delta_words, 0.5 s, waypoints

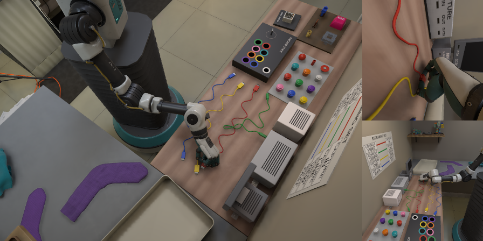R 7 1011 253, -33 77 -55, 85 -1 -52, 7, tips 18 31 106, 19 62 108, 7 44 66, -10 40 58, -21 40 53. Base. Camera 1012, -8 91 42, 100 9 0

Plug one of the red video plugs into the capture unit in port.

R right 15 up 53 away 7 ccw 7 close 7t500508496i501491496m500501496r499502497l500502498 B500500500
